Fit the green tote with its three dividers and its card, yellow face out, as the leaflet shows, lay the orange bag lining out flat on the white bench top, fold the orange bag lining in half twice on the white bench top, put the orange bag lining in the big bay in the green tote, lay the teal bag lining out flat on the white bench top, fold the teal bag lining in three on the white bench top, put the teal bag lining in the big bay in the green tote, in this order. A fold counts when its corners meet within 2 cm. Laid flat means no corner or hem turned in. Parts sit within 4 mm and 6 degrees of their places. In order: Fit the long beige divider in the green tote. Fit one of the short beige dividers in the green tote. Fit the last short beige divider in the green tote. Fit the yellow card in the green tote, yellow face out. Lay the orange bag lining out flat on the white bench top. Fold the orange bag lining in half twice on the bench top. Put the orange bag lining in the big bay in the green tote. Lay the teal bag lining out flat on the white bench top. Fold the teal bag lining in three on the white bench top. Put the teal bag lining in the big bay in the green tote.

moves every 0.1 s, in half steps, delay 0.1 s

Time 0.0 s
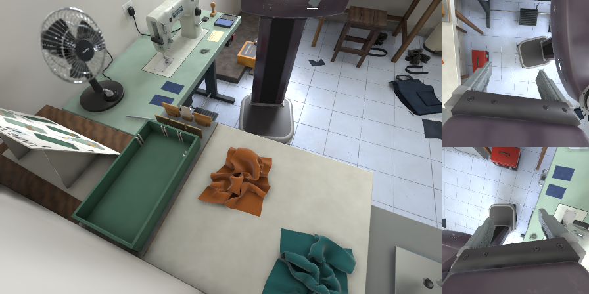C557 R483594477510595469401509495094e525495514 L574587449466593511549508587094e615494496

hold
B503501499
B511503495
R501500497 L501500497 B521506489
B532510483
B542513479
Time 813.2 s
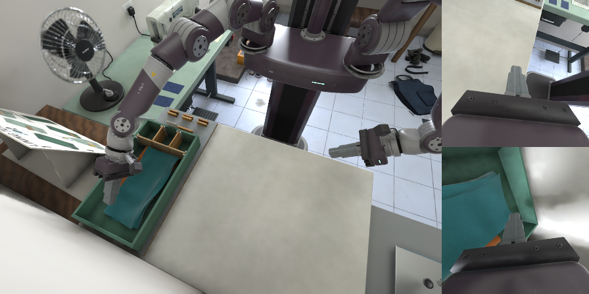C557 R412649300468566432459425447000e475584386 L577645336423562519524500597000e619548358

R489530483
R494524492
R497522497498502501500
R500522500
R500514500
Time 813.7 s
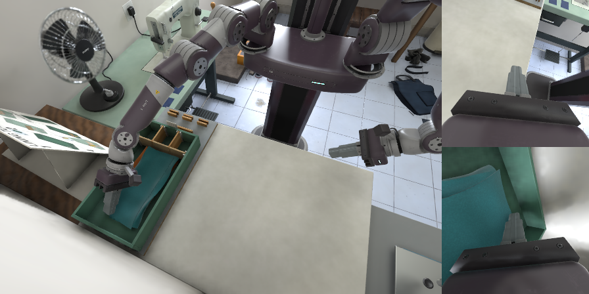C557 R410656297467564431459424449000e474595384 L577645336423562519524500597000e619548358

hold
hold
hold
hold
R504484505
R508464509501498502500
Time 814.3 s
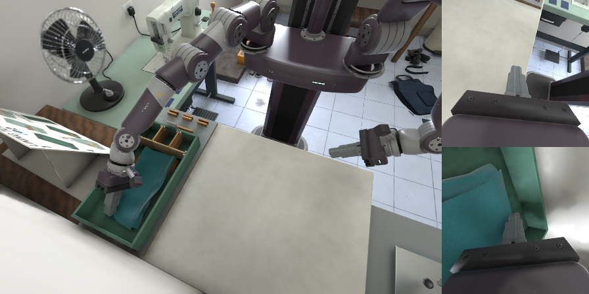C557 R410656297467564431459424449000e474595384 L577645336423562519524500597000e619549358

R516448516503496503500
R522444523504496502500
R531440531506494500500
R538438539507490502500
R542436541508488504500
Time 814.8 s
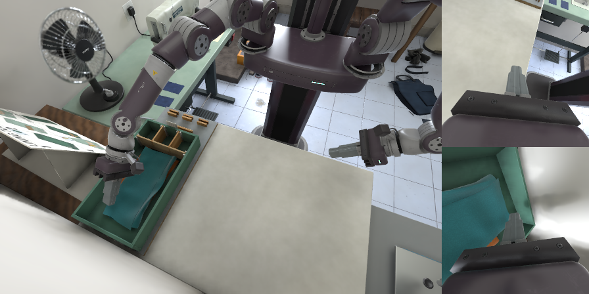C557 R416642303468565431464425445000e478575389 L577645336423561519524500597000e619549358

R539440540507490502500
R528462527506494500500
hold
R503500503
hold
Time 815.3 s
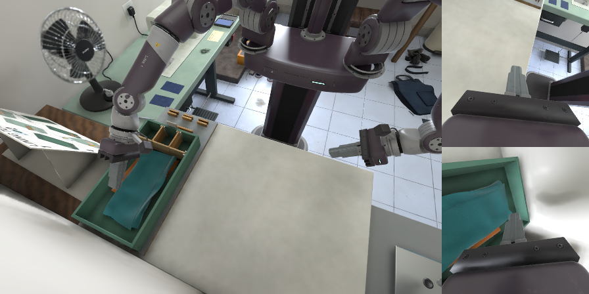C557 R422634308471568432467426441000e481565392 L577645336423562519524500597000e619549358

R504494507500500500520 L501498502500500500510
R523482533503498500500 L503494503500500500509
R542472559506498500540 L504490505500500500517
R552466574508496501500 L508488506
R553468576508496501520 L508488506500500500510
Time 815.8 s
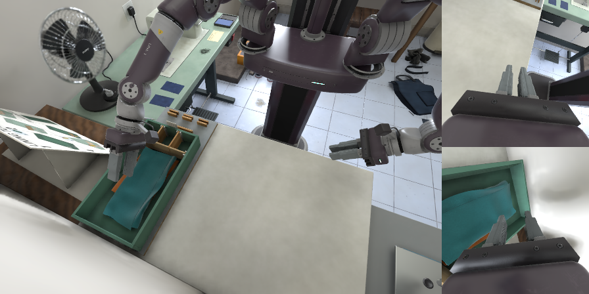C557 R428630318471569434469428438040e487555399 L578643336424562519524500597017e619547359

R552470574508496501500e545452554 L505488503
R553474573508496501500 L504488505500500500508
R556476570507498499500 L505488506
R555476566506500498500 L507486505498500501508
R558482563 L507490505
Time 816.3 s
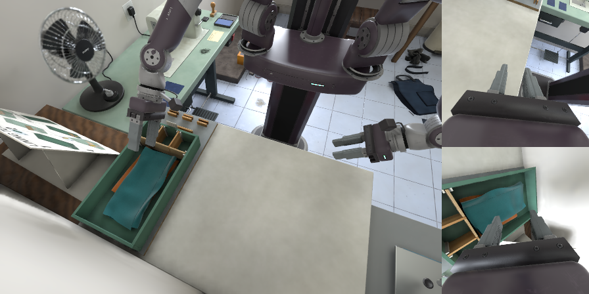C557 R442623336472573437470431434060e499543414 L579640337423562519524500597042e620546362

R559482560504498499500 L505490503500500500509
R560482562 L504488505
R560482562503500497500 L504488505500500500509
R559482560505500496500e540456542 L507488505e501498504
R554484554 L507490505e503490500
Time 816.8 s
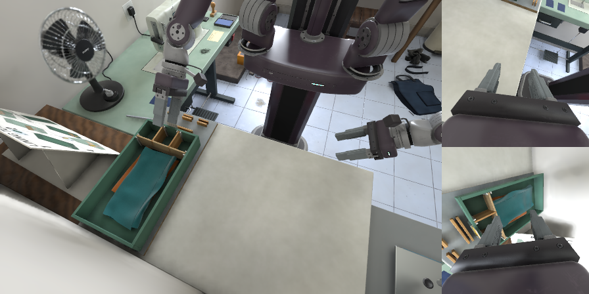C557 R458618351473574439470433432060e512535427 L580638338423561519524500597060e620544364

R534490534506500498500 L503494503
R514498514 L500498503
hold
hold
hold
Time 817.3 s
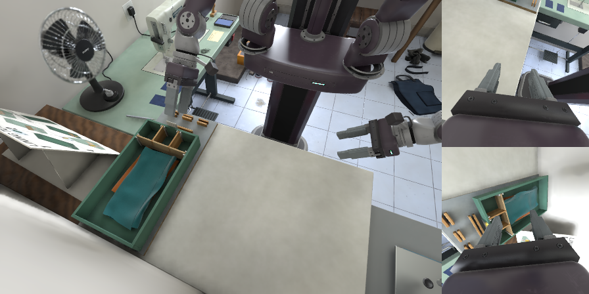C557 R462617355473576441469435431060e514530430 L581637338423562519524500597060e621543363

hold
L501498502
L501498502
hold
hold
